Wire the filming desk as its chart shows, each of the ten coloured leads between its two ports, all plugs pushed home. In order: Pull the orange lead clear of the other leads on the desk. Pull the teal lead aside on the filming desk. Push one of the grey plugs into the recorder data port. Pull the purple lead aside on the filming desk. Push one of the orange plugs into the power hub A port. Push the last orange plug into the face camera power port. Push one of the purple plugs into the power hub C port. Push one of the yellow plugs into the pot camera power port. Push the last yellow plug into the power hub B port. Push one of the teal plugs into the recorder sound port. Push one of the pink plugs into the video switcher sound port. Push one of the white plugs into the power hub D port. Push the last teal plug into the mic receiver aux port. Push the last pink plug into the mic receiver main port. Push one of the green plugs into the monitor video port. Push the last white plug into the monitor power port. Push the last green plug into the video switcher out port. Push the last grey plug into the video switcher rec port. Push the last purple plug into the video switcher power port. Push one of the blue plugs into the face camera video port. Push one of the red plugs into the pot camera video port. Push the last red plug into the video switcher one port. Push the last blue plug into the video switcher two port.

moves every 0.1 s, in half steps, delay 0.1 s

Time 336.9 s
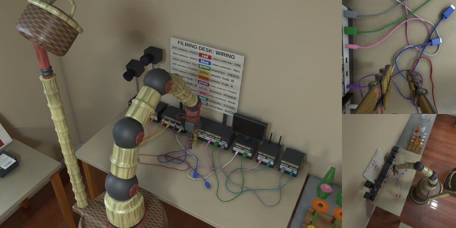C539 R529827587501600501449501414032e488685523

R509488448498564499500
R509490448498564499500
R508490450500564500500
R506488449500564500500
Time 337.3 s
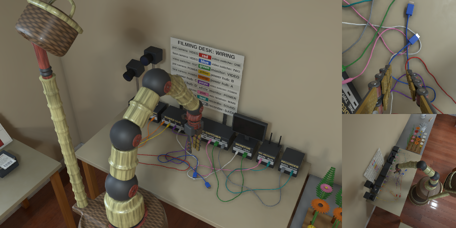C539 R530825576501600501414501448032e487681516

R507488447500564500500
R507490447500564500500
R506492449499564502500
R506498451497562501500
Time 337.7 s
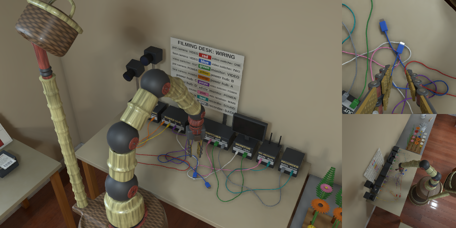C539 R532823565500600501400500495032e487677509

R506508456498554499500
R504520470500536500500
R501526484500518500500
R500518494
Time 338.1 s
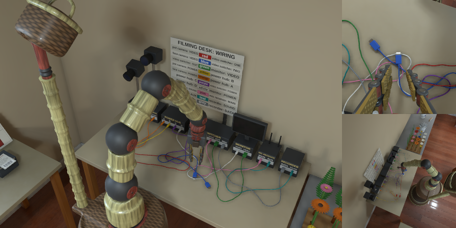C539 R532827559500600501403500524032e488677507

hold
hold
hold
hold
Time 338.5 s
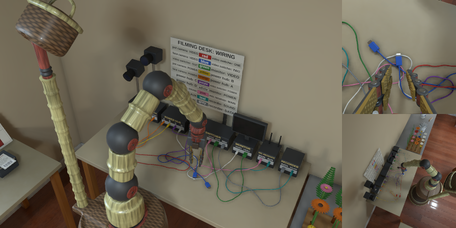C539 R532828559500600501403500525032e488678508

hold
hold
hold
R499498497
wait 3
R496506486504500499491
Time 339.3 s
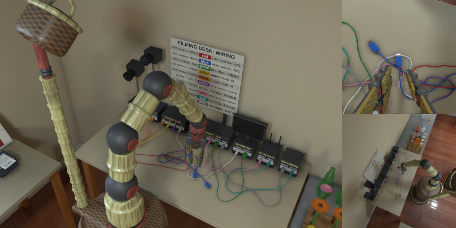C539 R532828559500600500403500524032e488679508

R495518471509500497500
R492528455512498496500
R489532450516498497500
R488540452516498497500e516510489
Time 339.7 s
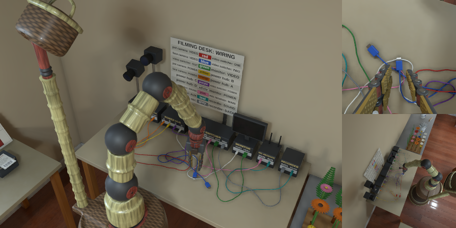C539 R531833554502600506403501524032e488678505

R490546459511498497500e522518497
R494548475507498498500e527526509
R497546489503500499500
R501532498
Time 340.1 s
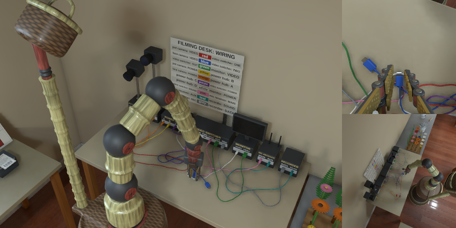C539 R529843546504599515403500522023e492682503

R499522502
R499508510
R504500520
R508496528
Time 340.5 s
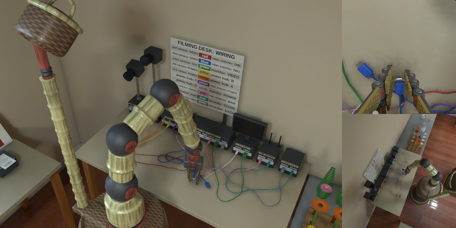C539 R530849547504599515403501523023e495686507

R505498529
R505496529
R504498527
R505496525
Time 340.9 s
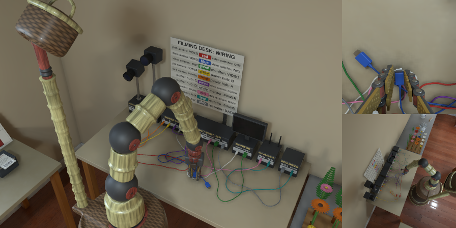C539 R531849554504599515403501523023e496687511

R505496523
R504496514
hold
hold
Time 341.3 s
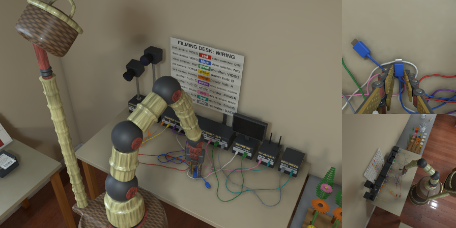C539 R532849558504599515403501523023e497687513

hold
hold
hold
R500498500500500500477
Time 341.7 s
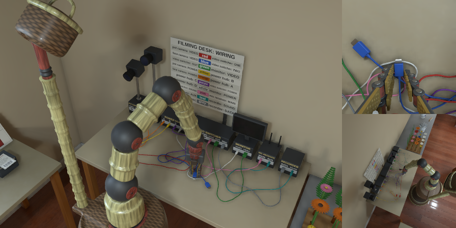C539 R532849558504599515403501523023e497687513

hold
hold
hold
hold
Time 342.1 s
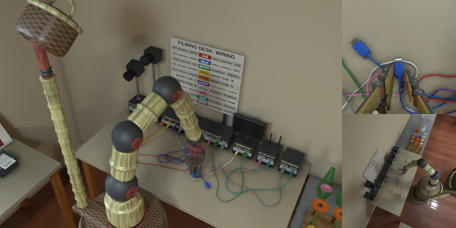C539 R533849558504599515403501523021e497687513

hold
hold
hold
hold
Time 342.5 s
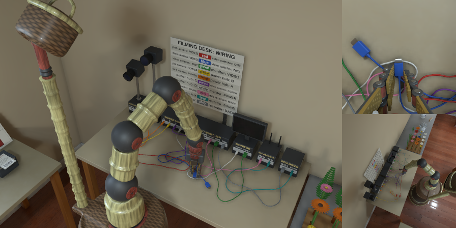C539 R532849558504599515403501523019e497687513

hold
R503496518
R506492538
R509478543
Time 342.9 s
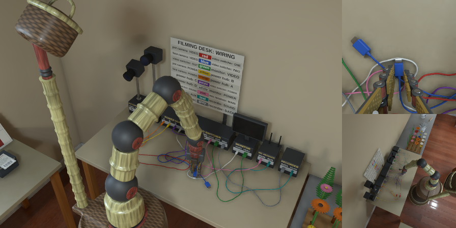C539 R533848562504599515403501523019e497688516

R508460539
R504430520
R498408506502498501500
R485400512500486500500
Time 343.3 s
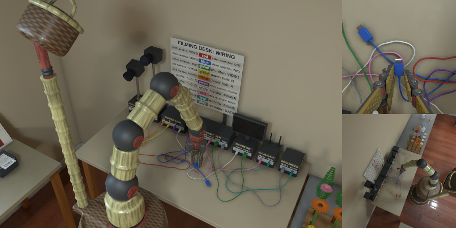C539 R534835568504599516402501522020e492681512

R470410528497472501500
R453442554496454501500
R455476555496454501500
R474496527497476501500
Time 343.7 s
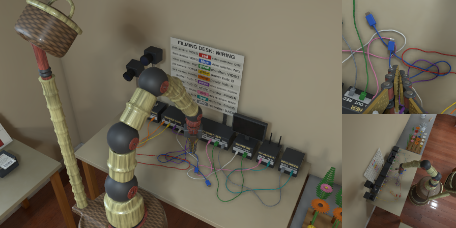C539 R527822576501599514400502498000e485675510

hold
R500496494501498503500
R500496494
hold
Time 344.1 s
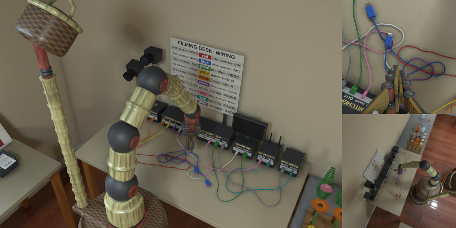C539 R525822578499599514400501491000e484676511

hold
R511504485496510501532
R523512470492520499500
R533520458487526500500
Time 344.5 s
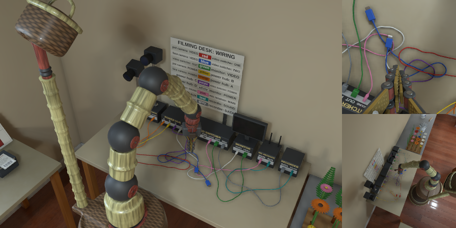C539 R527823576500599511400500496000e485676512

R538522454485530501500
R533518463487528500500
R521512473490520499500
R509504484
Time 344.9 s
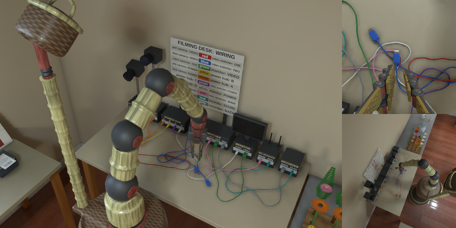C539 R534828567500600501402500518029e491679514

R503498492498502499500
hold
hold
R497512484503500499491
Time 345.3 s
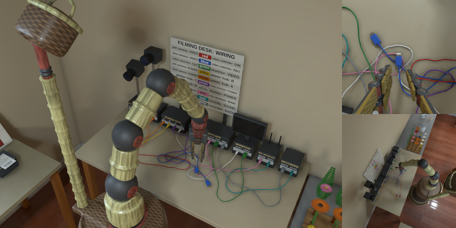C539 R535828567500600500402500519032e491679514

R493528470507500498500
R492542460511502499500
R493550458511502499500
R497556470507500498500
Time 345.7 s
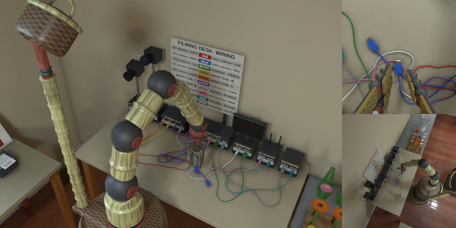C539 R533837559501600507402500520025e494681512

R498554487
R499540497
R498524499
R499508508
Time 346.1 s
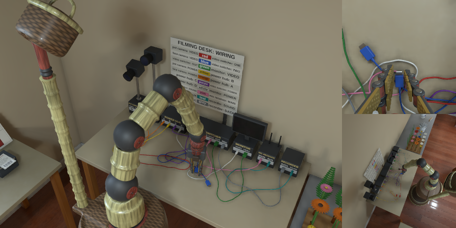C539 R533847558502600507402500519023e497687515

R501500517
R503498522
R505498523
R505496523
